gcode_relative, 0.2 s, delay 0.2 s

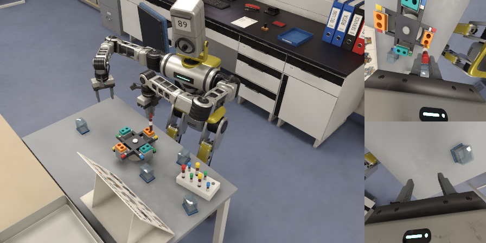R 299 -371 173, 0 0 -100, 85 -53 0, 62. L 317 -51 219, 0 0 -100, -99 11 0, 18. Base. Camera 1255 744 1202, -64 -42 -64, -56 83 2

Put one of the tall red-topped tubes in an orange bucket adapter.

T1 G91 G1 X0.8 Y0.3 Z-0.2
T2 G91 G1 X0.0 Y0.0 Z0.0 A0.0 B0.0 C0.0 S12.0
M100 (base) -0.8 0.0 -1.9
